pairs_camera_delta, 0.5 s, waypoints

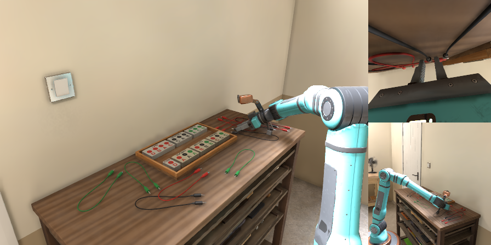R 286 28 1431, -76 39 53, -39 38 -84, 24. Base. Camera 632, -1 -91 -41

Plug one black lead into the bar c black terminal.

position x=+0 y=+1 z=+0 rotation rx=+0.0 ry=-0.1 rz=+0.1 grip=-21 | base forward=+0 left=+0 turn_left=+0.0
